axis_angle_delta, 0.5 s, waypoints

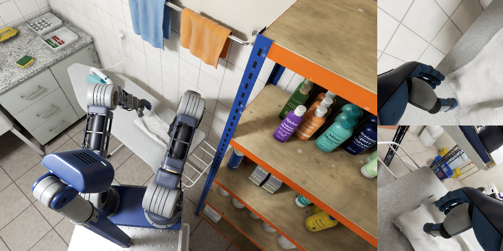R 641 -151 967, 0 0 -100, -84 55 0, 37, tips 12 14 105, 18 64 105, 3 65 105, -11 64 102. L 791 54 952, 0 0 -100, -83 56 0, 41, tips 13 -13 104, 18 -67 105, 3 -66 105, -11 -66 103. Camera -32 -202 2106, 54 -1 -84, 7 -100 6

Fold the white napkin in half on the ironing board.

right position: 0.0 0.0 0.0; rotation: -0.69 -0.72 0.03 0.8; gripper: 3.7; thumb: 0.0 0.0 0.0; index: 0.0 0.0 0.0; middle: 0.0 0.1 0.0; ring: 0.0 0.0 0.0
left position: -4.7 2.2 -2.8; rotation: 0.06 -0.46 -0.89 0.5; gripper: 5.8; thumb: 0.0 0.8 0.0; index: 0.0 -0.8 0.0; middle: 0.0 -0.8 0.0; ring: 0.0 -0.9 0.0
